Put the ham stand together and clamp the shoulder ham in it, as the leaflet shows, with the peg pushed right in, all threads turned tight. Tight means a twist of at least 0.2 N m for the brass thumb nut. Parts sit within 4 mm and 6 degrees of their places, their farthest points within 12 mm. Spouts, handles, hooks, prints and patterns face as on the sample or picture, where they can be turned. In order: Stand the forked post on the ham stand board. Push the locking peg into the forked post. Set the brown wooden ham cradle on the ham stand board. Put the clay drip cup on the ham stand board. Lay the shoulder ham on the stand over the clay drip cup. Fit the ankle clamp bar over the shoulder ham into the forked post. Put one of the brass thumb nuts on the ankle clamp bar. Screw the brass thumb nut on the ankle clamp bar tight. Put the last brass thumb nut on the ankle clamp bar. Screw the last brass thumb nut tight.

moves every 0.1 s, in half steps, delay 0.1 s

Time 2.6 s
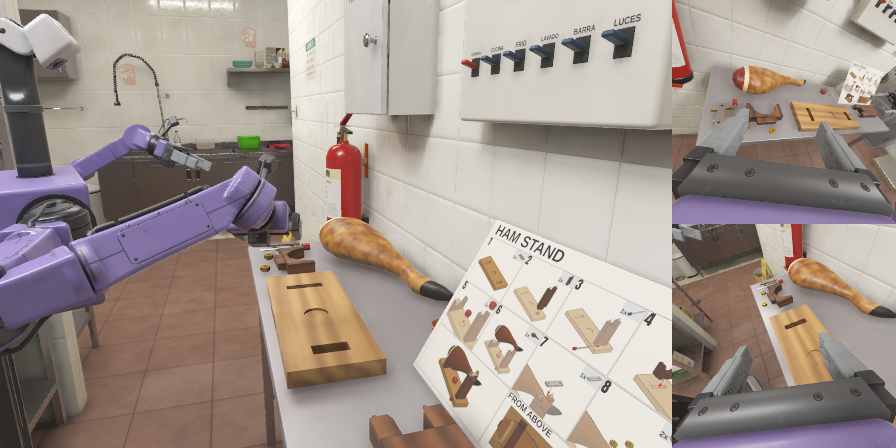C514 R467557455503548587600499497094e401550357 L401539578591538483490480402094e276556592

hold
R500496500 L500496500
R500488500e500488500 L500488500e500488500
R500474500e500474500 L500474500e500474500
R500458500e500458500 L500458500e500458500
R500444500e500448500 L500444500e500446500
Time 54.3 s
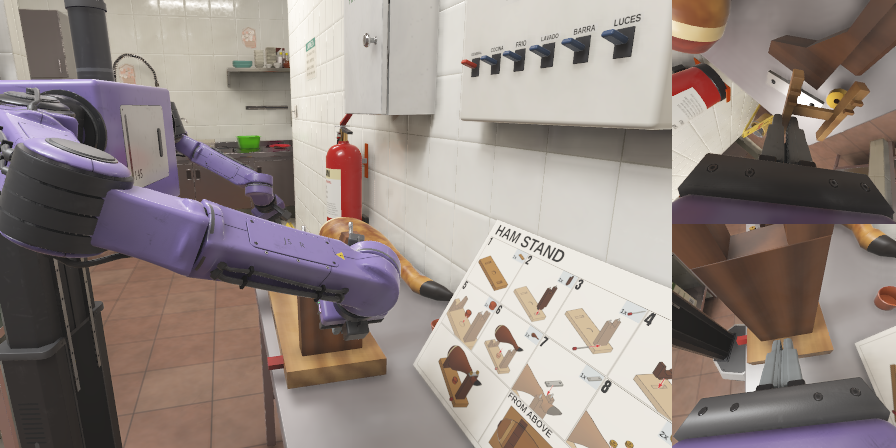C514 R499588420482567572597500523003e439517346 L450597603511581557421542455009e371518595

L505530602475506541500
L505536598476504539500
L504540588479504537500
L503540570484502530500
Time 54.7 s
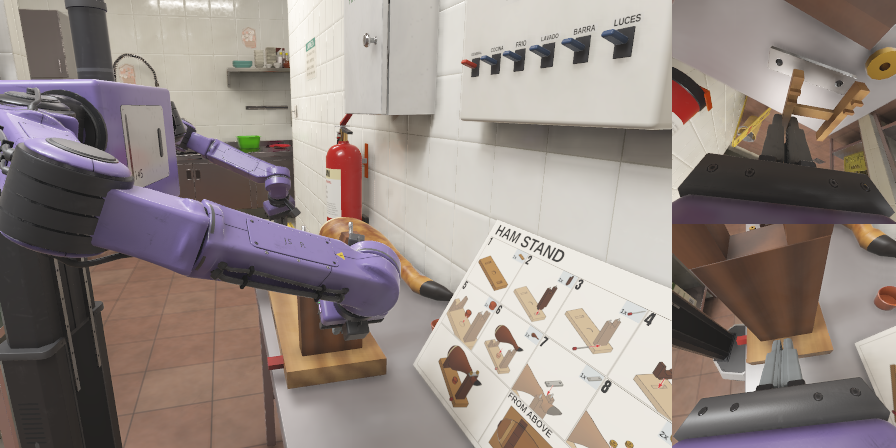C514 R499588420483567572597500523003e439517346 L450602619493589545413517454009e379516597

L503538552487502520500
L501532532
L499522516
L499514506
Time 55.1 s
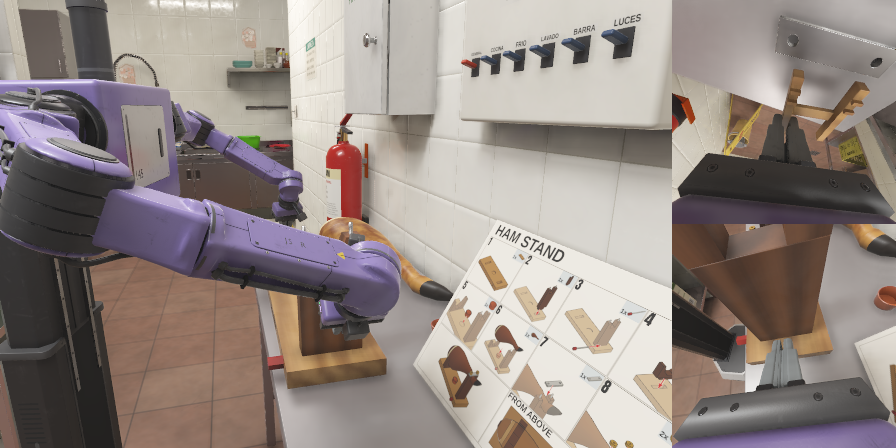C514 R499588420482567572597500523003e439517346 L451608629481591538411501454009e392512599

hold
hold
hold
hold
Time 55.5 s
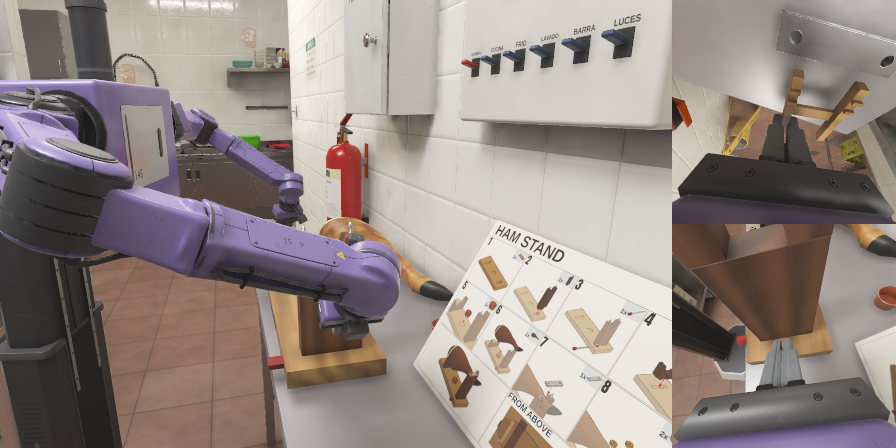C514 R499588420482567572597500523003e439517346 L451610630481591538411500454009e394512599

L499502497
L499504497
L499510497499500502500
L500514500
L500518500
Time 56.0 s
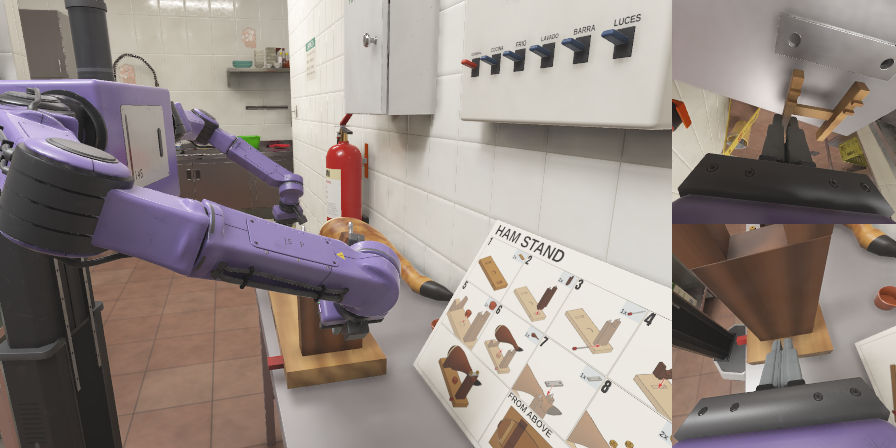C514 R499588420482567572597500523003e439517346 L451611629481591537411500454009e394511599

L500520500
L501518498497500501500
L501514498
L501506498
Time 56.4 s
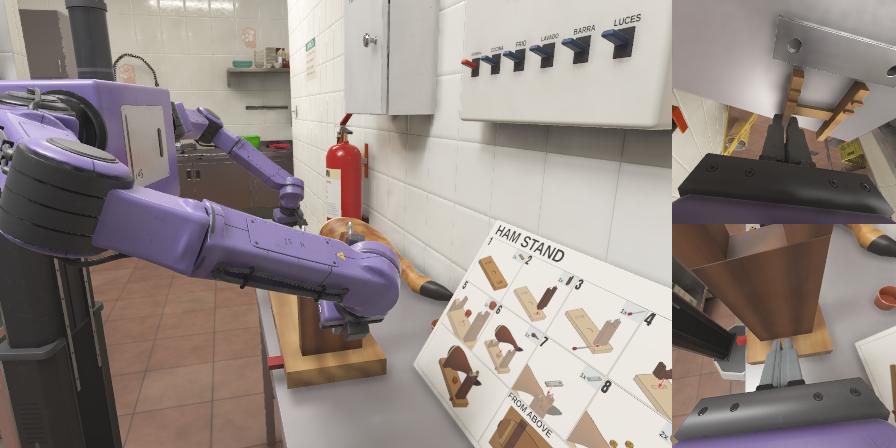C514 R499588420482567572597500523003e439517346 L451614629480591537411499454009e397511599

hold
hold
L500504500500500500518
hold
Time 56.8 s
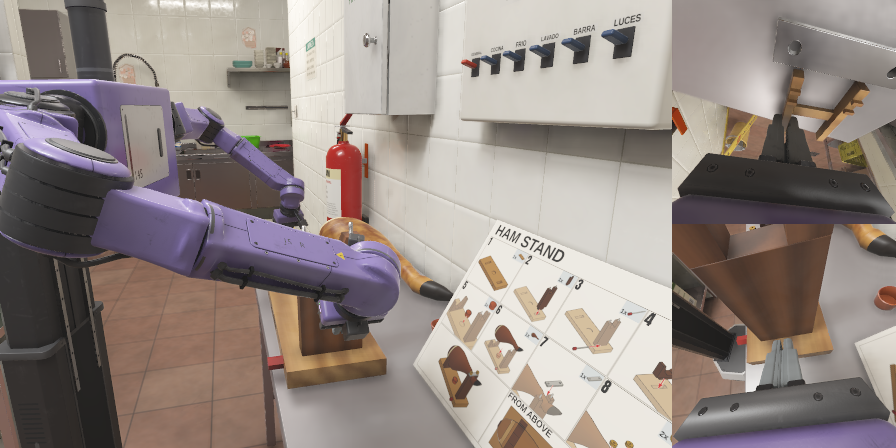C514 R499588420482567572597500523003e439517346 L451614629480591537411499454010e398510599

hold
hold
L498498499
hold
hold
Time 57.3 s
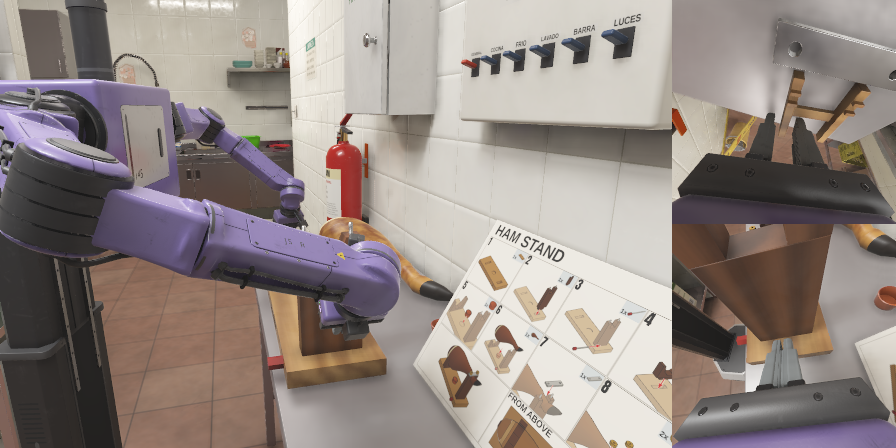C514 R499588420482567572597500523003e439517346 L451614629480591537411499454027e399510599

hold
L500490500
L500480500
L503462492498496499500
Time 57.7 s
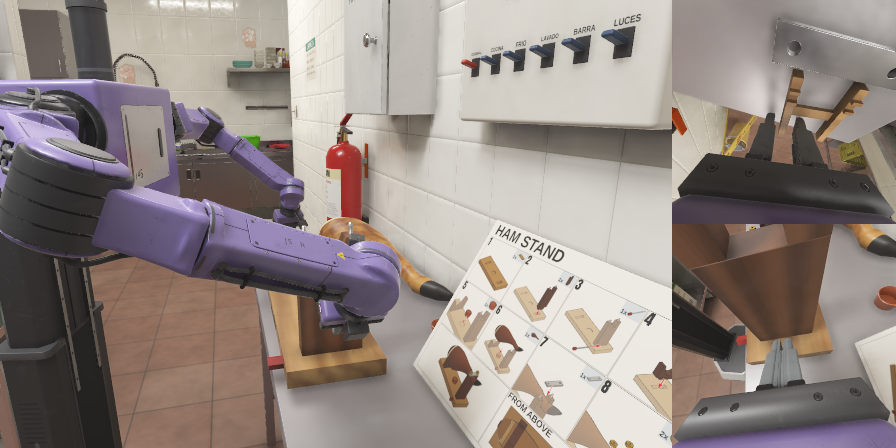C514 R499588420482567572597500523003e439517346 L451614629480591537411499454027e398510599

L504450482498490499500
L508444460498480496500
L514446440496470495500
L518454422494462494500
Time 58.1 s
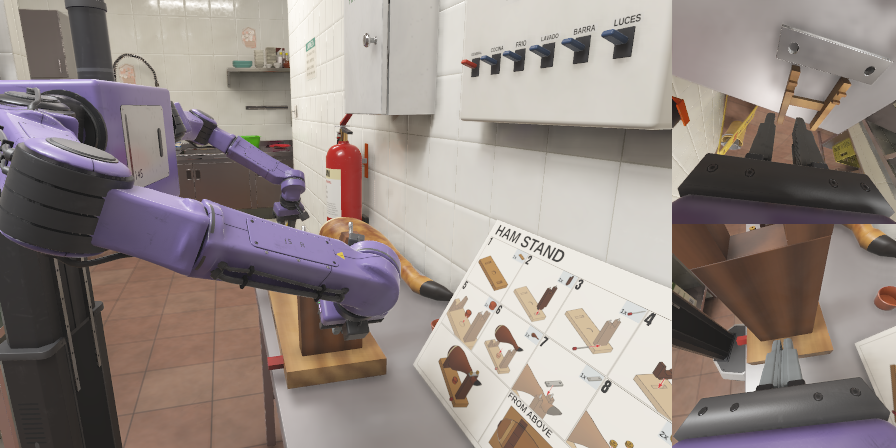C514 R499588420482567572597500523003e439517346 L452606626479592534414500449027e393512599

L523464411494456494528
L525472407494452491500
L527476408494450491500
L527480411494448491500
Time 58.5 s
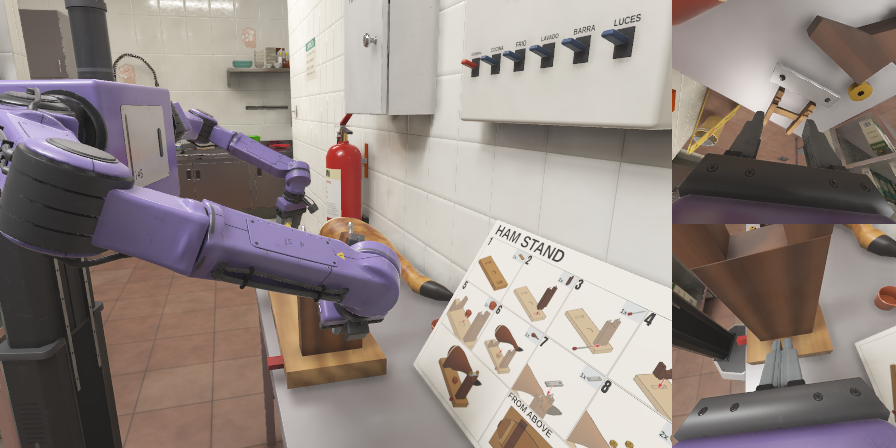C514 R499588420482567572597500523003e439517346 L455601612476593526428501430055e393511599

L530484415495450492500
L531488416495450492500
L532490419495450492500
L534492420496450491500
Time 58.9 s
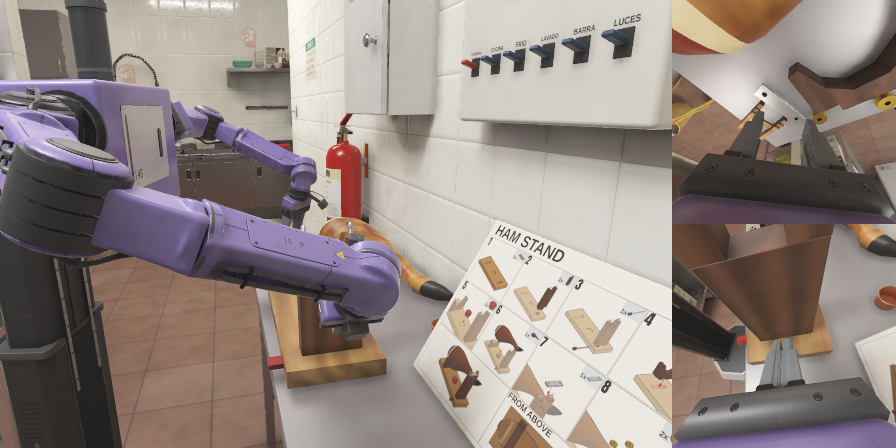C514 R499588420482567572597500523003e439517346 L460598599474595517450502413055e399509599

L534494420496450491500
L535498421496450491500
L537500419496450491500
L538500417496450488500
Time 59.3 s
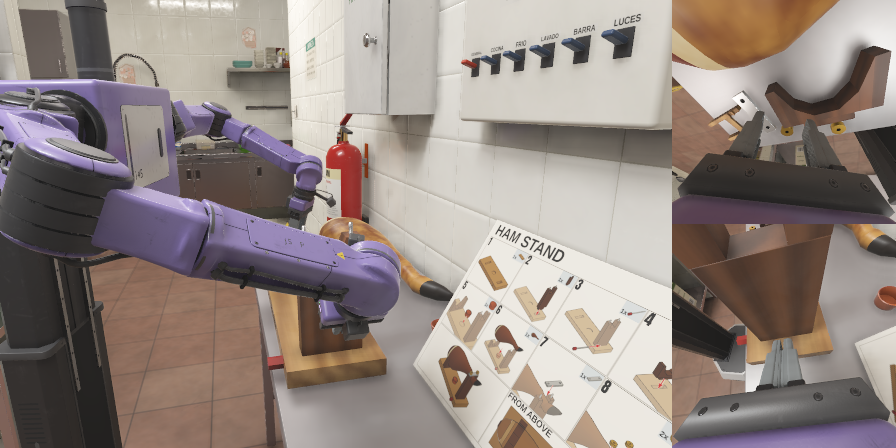C514 R499588420482567572597500523003e439517346 L465597586475597508476502403055e405506598

L539500416497450489500
L540500414497450489500
L541500412497450489500
L539502416497452489500
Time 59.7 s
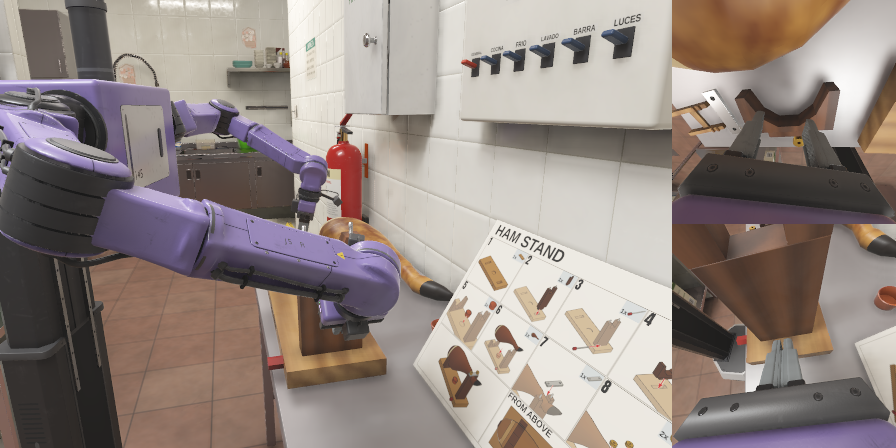C514 R499588420482567572597500523003e439517346 L471597574479598502499502400055e411505596

L534502422499458490500
L527502439498468492500
L519500458500478493500
L510500476
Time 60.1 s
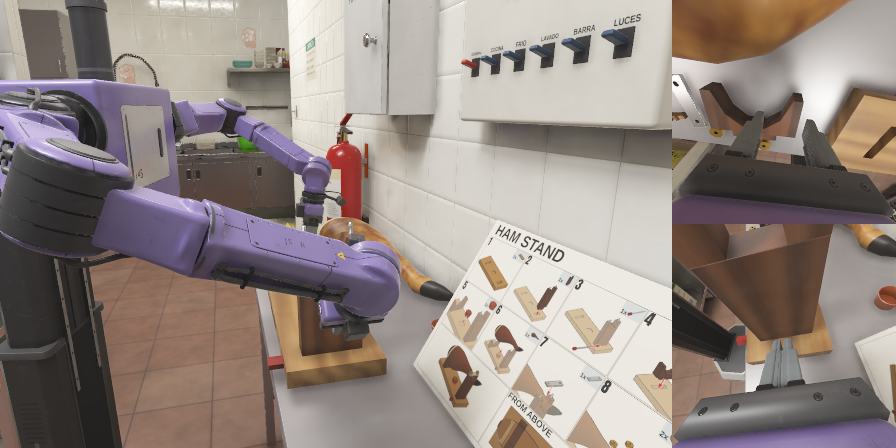C514 R499588420482567572597500523003e439517346 L477598561485599497525500403055e417504594

L505500489499494497500
hold
hold
hold
L500504500
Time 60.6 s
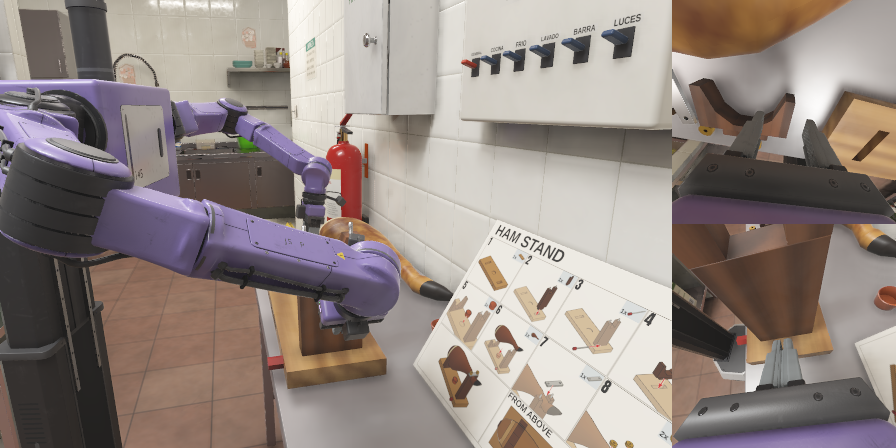C514 R499588420482567572597500523003e439517346 L478598559487599496529500404055e418504594

L498512499
L499524497500498500500
L498536496
L498550496
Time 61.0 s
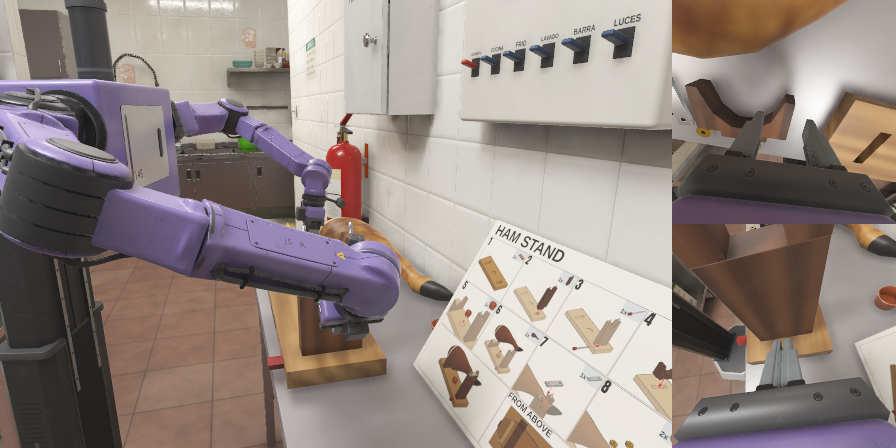C514 R499588420482567572597500523003e439517346 L477600559487599496529500404055e419504594

L498560496
L496562495500498500500
L496556495
L498542496
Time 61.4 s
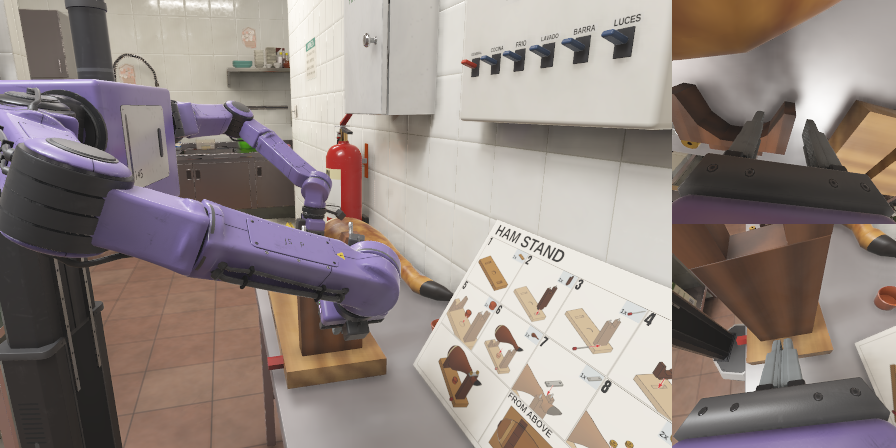C514 R499588420482567572597500523003e439517346 L477609558487599496530500405055e423506592

L498528499
hold
L500506500
hold
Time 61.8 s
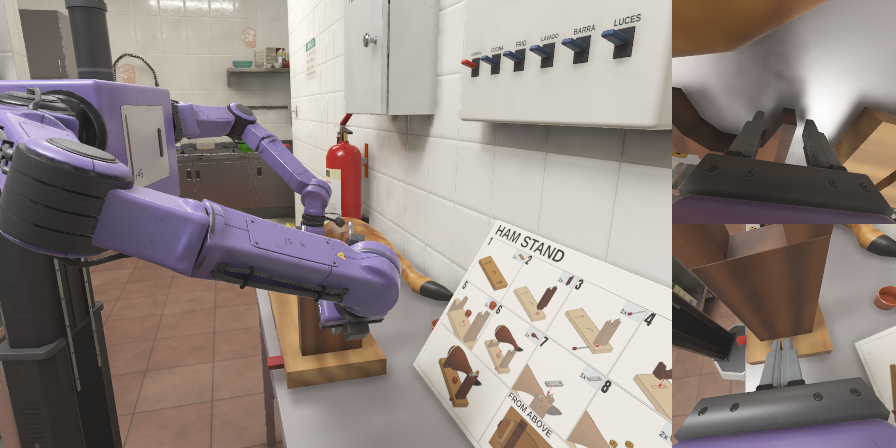C514 R499588420482567572597500523003e439517346 L477613558487599496530500405055e425508591

L500502500
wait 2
L500500500500500500460
L500500500500500500460
L500500500500500500460
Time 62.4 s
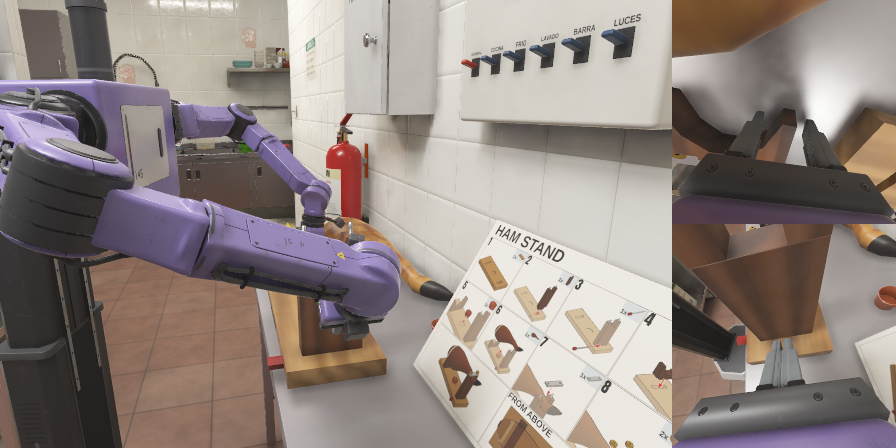C514 R499588420482567572597500523003e439517346 L477614558487599496530500405046e425508591

L498500499500500500490
L500500500500500500490
L500500500500500500490
hold
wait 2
